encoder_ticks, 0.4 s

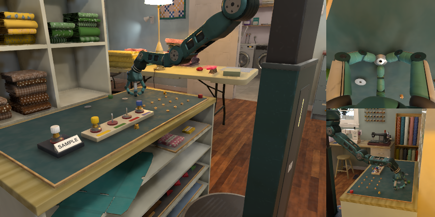R joints 2 50 41 17 -55 152, 693 8 786, 0 0 -100, -94 -35 0, 27, tips 0 -22 136, 19 11 136, -19 11 136. Torso joints 604. Base. Camera -337 844 1145, 66 -68 -32, -72 -69 -1
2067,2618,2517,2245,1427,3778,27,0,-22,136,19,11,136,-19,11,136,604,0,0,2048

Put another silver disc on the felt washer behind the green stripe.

2060,2592,2626,2232,1344,3802,12,0,-19,134,12,7,132,-12,7,132,604,0,0,2048
